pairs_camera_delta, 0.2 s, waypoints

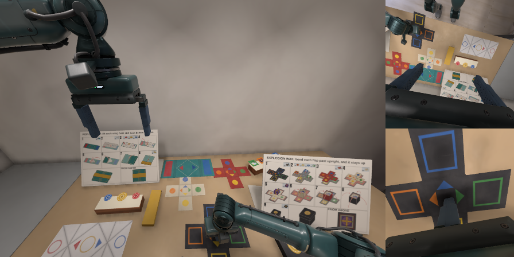R 99 425 504, 0 86 52, 99 -6 9, 0. L -169 6 304, 0 87 50, -100 3 -6, 110. Base. Camera 1433, 0 -87 -50

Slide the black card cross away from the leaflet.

R: position x=-18 y=+15 z=-14 rotation rx=-0.7 ry=-0.4 rz=-0.2 | L: position x=+0 y=+0 z=+0 | base forward=+0 left=+0 turn_left=+0.0
